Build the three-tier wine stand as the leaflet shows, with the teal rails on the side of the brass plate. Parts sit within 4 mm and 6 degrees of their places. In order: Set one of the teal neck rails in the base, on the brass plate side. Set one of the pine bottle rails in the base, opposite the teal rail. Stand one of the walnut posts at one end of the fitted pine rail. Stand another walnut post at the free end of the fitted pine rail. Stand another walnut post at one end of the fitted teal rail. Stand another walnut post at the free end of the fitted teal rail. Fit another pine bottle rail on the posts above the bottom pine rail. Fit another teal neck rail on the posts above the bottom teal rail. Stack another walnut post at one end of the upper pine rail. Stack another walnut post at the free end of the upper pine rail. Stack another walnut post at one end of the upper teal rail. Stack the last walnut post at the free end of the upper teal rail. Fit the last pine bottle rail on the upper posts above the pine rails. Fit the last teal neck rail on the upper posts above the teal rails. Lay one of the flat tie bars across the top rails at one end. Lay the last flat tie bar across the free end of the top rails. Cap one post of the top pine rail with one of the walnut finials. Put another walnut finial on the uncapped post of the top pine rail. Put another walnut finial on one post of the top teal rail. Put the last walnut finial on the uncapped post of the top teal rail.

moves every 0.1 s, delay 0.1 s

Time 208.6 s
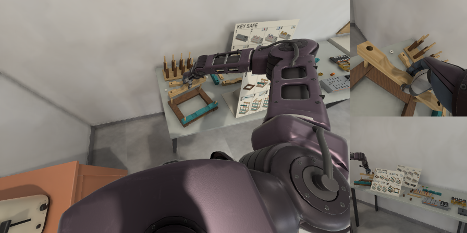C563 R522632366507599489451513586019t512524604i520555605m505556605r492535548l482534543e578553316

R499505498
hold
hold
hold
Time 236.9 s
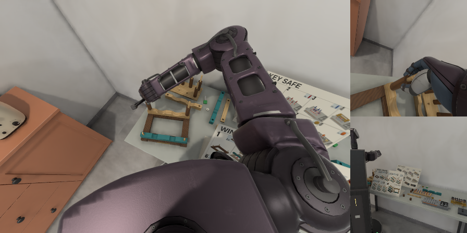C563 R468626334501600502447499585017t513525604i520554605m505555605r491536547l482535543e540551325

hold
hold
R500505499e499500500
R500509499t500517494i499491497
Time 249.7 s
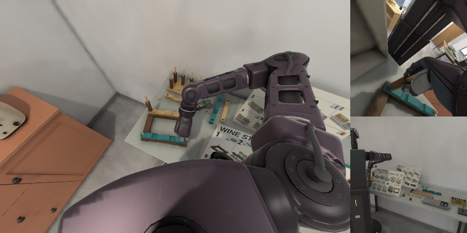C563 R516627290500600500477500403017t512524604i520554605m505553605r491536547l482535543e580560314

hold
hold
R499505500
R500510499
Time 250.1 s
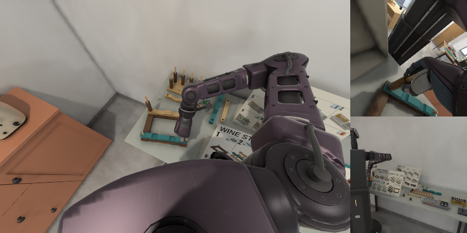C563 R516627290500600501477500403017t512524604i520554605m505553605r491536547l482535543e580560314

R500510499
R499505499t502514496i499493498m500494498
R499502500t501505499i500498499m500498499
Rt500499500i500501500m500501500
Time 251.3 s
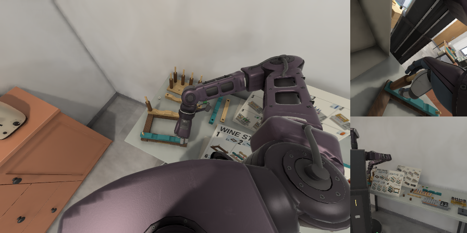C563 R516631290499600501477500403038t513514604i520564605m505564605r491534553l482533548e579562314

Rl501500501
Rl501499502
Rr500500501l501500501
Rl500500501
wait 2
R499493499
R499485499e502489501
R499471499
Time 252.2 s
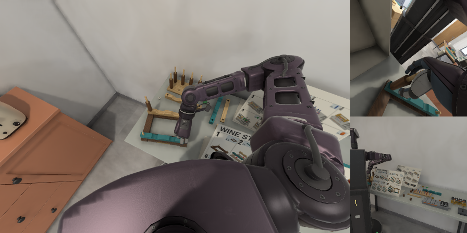C563 R516630290500600500477500403038t513514604i520564605m505564605r491534555l482533550e579562314

R499461500
R498455502500505500500
R498453504500510499500
R497457508500516499500
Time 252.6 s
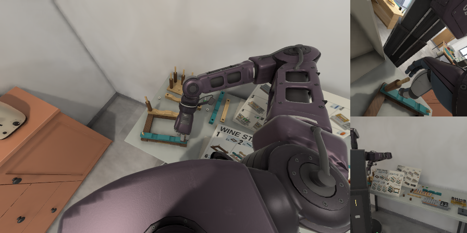C563 R516617290499600501476501403038t513514604i520564605m505564605r491534555l482533550e582554314

R496462512499519500500
R495468517499521500500e515481490
R494471520500521500500
R494473524500522500500
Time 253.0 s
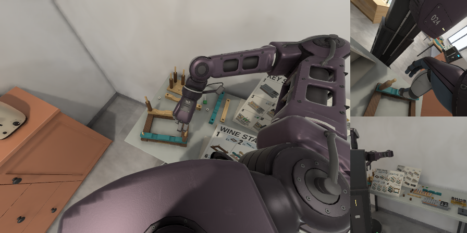C563 R515602295500600500454500411038t513514604i520564605m505564605r491534555l482533550e587547311

R493475526500521500500
R493477531500521500500
R492480535500521500500
R492483541500521500500
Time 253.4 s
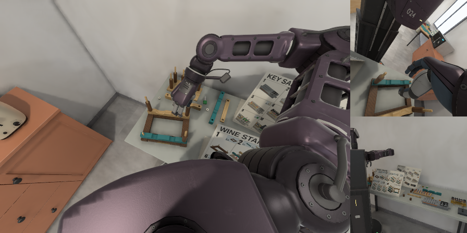C563 R512592305500600500431500427038t513514604i520564605m505564605r491534555l482533550e590542309

R491486545500521500500e496491502
R491489549500521500500
R490492551500521500500
R490495553501521500500
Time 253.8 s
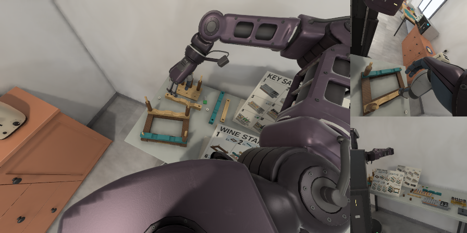C563 R509586322500600500414500449038t513514604i520564605m505564605r491534555l482533550e588539310

R490499553501521500500e484497510
R490503554501522500500
R490507553501522500500
R490511551501521500500
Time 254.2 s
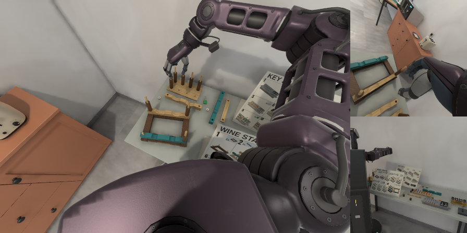C563 R506585342500600499403500476038t513514604i520564605m505564605r491534555l482533550e582538313

R491514548501521500500
R492517545501521500500e479504510
R492521540501521499500
R492523536501521499500
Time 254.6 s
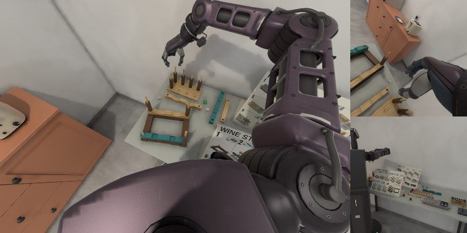C563 R502590361499600499400499503038t513514604i520564605m505564605r491534555l482533550e573541318

R493526532501521499500
R494528529501522500500
R494531526501522500500
R493533523501521500500
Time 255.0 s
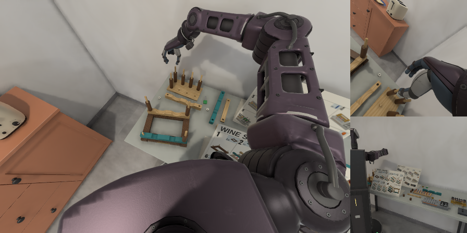C563 R500599375500600499405500531038t513514604i520564605m505564605r491534555l482533550e566544321

R494535521501521500500
R495534517501519499500e481509505
R496531512501516499500
R496526507501511499500
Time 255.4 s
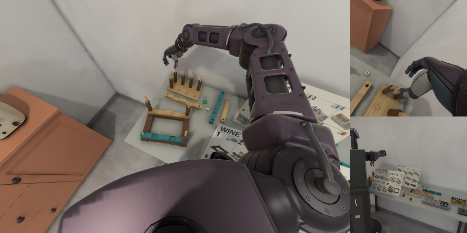C563 R498611384500600499417500556038t513514604i520564605m505564605r491534555l482533550e558549323

R497522503501506500500
R499515501
R499509499
R499503498
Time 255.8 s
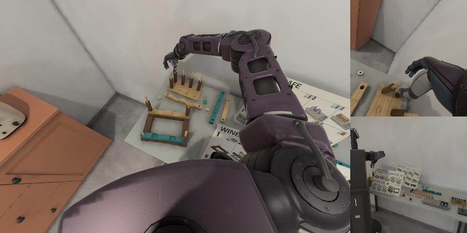C563 R497620386500600500423500564038t513514604i520564605m505564605r491534555l482533550e554552323

hold
hold
hold
hold
R500506498
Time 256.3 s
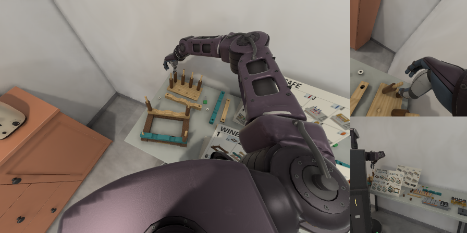C563 R497621386500600500423500564038t513514604i520564605m505564605r491534555l482533550e554553324

R501513498500501500500
R500523498
R500528498t500501500
R499530498t500506499i499498500m500498499
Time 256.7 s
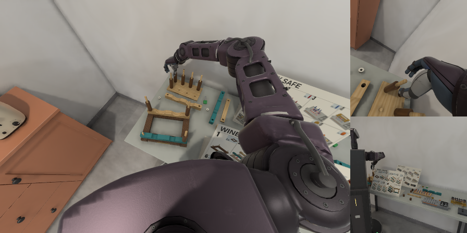C563 R498627386500600500424500565038t513514604i520564605m505564605r491534555l482533550e554556323

R500527498t500503500i500497500m500497500
R499522499t500505500i500498500
R500517499t500502501i500497501m500497501
R500511499t500504501i500494501m500495501
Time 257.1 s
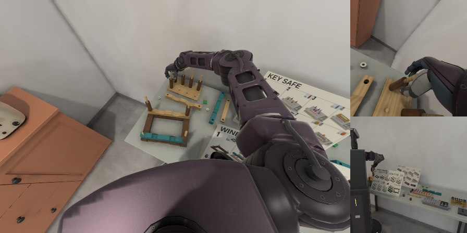C563 R498637386500600500424500565030t513519604i520562605m505562605r491534555l482533550e551564322

R499506499t500506499i500497499m500497499r500500499l501500499
Rt500504500i500495500m500496500r501500500l501500500
R499500499t500504500i500495500m500495500
Ri500496500
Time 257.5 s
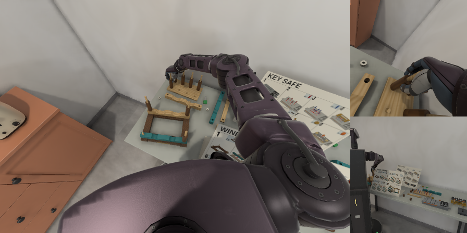C563 R498640386500600500424500565021t513523604i520557605m505557605r492534555l482533550e550567322

Rt500503499i500498499m500499499
Rt501511497i499496499m500497498r499500499l500500499
Rt502518494i499493498m500494497r499500497l500500498
Rt502519493i498491497m500492497
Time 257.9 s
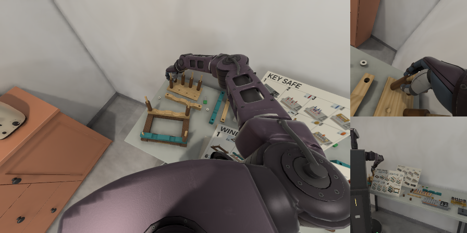C563 R498640386500600500424500565018t513524604i520555605m505555605r492534555l482533549e550567322

Ri498489497m500491497r500500498l501500498
Rr500500498l501500498
Rr500500498
Rr500500498l500500498
R499496498
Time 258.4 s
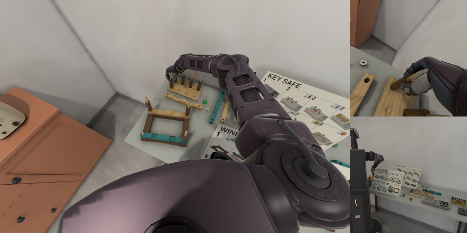C563 R498640386500600500424500565017t513525604i520555606m505555605r492534551l483533546e550567322

R499490498t501518494r500500498l500500498
R498479496500499499500e507482503
R496469492500496499500e510472504
R492463482500491500500r500501498l500501499e515465503
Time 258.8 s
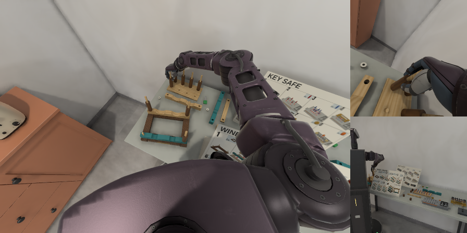C563 R497635385500600500423500564017t513525604i520555606m505555605r492533549l482533544e551565322

R486462469499486500500e518467501
R482464458499482500500e519469499
R480467452499481500500
R480471450499481500500
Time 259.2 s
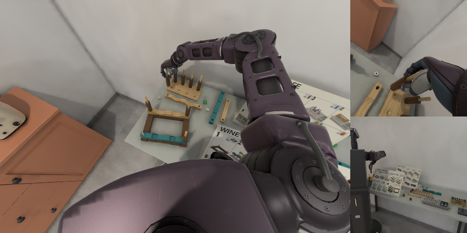C563 R492622373500600500413500549017t512525604i520555606m505555605r492534548l482534543e557552323

R481474448499483500500
R481477447499484500500
R482479446500485500500e504478497
R481481445499485500500e501478497
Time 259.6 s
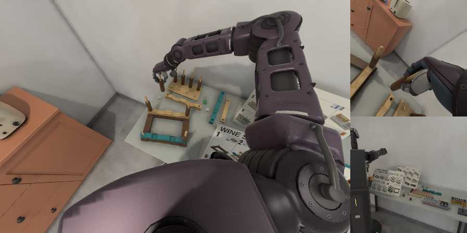C563 R486612354500600500404500529017t512525604i520555606m505555605r492534548l482534543e562542322

R481484444499486500500
R479488443499486500500
R479492442500485500500
R478497443500484500500e481487501
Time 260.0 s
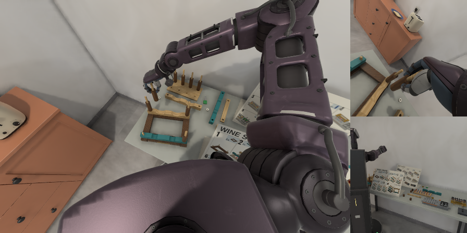C563 R479607333500600500401500510017t512525604i520555606m505555605r492534548l482534543e561534321

R477502444499484500500
R476508445499484500500
R475514446499483500500
R477518452500483500500
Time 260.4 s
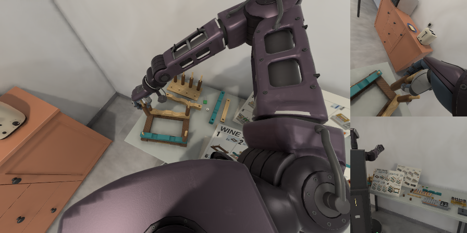C563 R471608313501600500401501489017t512525604i520555606m505555605r492534548l482534543e552530322

R479521459500485500500
R485521471500489501500
R491521483500494501500
R497517493
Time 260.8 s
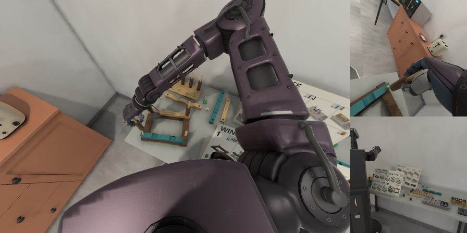C563 R464616299500600500404500471017t512525604i520555606m505555605r492534548l482534543e541537324

R499511497
R500505499
hold
hold
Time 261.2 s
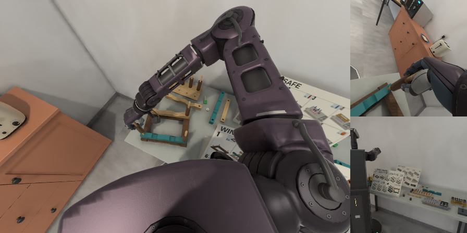C563 R463620298500600500404500471017t512525604i520555606m505555605r492534548l482534543e539542324

hold
Rt503518494r500501499l500501499
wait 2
R499506500498500501500
R500511500497500502500
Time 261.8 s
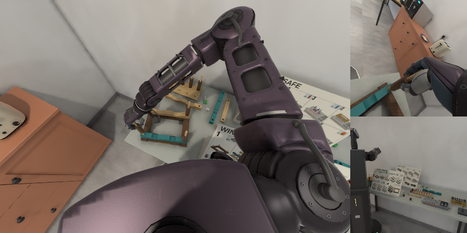C563 R464620298500600500404500471017t513525604i520555606m505555605r492535547l482535542e539542324

R500513499
R500509499
R499506499
R499505499
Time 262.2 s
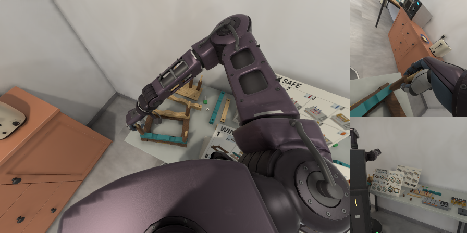C563 R464624298498600497404497471017t513525604i520555606m505555605r492535547l482535542e540545324

R499505499
R499505499
R499504499
R499503499
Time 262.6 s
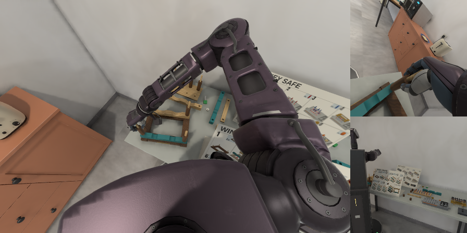C563 R464626298498600497404497471017t513525604i520555606m505555605r492535547l482535542e540547325

hold
hold
hold
R500505499
R500510499
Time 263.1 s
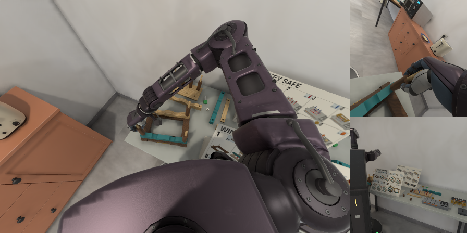C563 R463627298498600497404497471017t513525604i520555606m505554605r492535547l482535542e539548325

R500510499
R499506499t501513496i499492497m499494497r500501500
Rt500505499i500497499m500498499
Rt500499500i500501500m500501500r500499500
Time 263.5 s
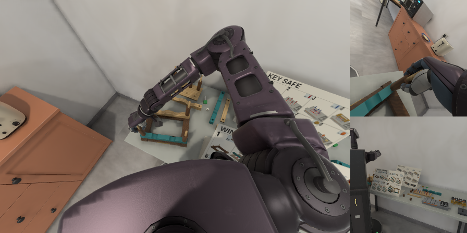C563 R463630298498600497404497471017t513525604i520555605m505554605r492535547l482535542e539551324

Rt500497500i500503500m501503500r500499500
Rt500495500i500505500m500505500
Rt500490500i500510500m500510500r500499503l501498502
Rt500492500i500507500m500507500l500498504
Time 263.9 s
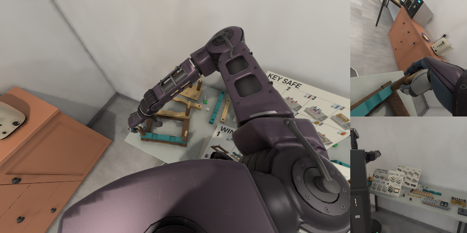C563 R463630298498600497404497471026t513520604i520559605m505559605r492535547l482535542e539551324

Rt500496500r500499506l500499503
Rl500500505
hold
Rr500500502
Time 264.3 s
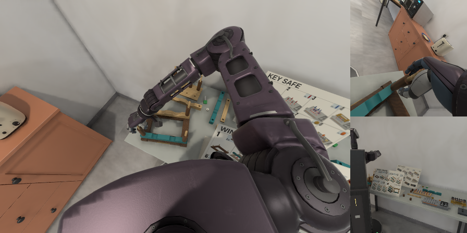C563 R463630298498600497404497471038t513514604i520565605m505564605r492533553l482533548e539551325

hold
Rr500500502l500500501
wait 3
R500491499
R499480499
R499466499e500465499
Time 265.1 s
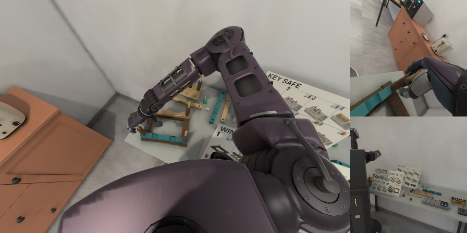C563 R464629298498600497404497471037t513515604i520565605m505565605r492533556l482533550e540550324

R500457499
R508449500500499500500
R518448502500498499500
R533453505500497499500
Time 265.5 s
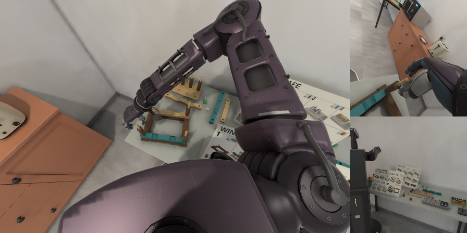C563 R465614298498600497405497470037t513515604i520565605m505565605r492533556l482533550e541536324

R544462507500495498500
R552473509500494497500
R556482511500493497500
R558492513500492496500e561514482
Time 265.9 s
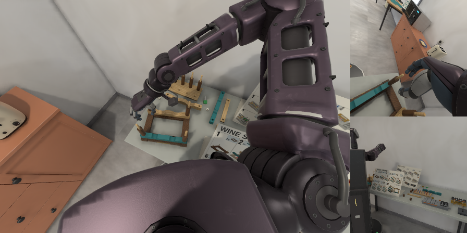C563 R479599301500600498406499465037t513515604i520565605m505565605r492533556l482533550e560528320

R558501514501491496500e556515479
R557510515501490496500e547519479
R557516517501489496500e543521478
R556520519501489496500e535521479
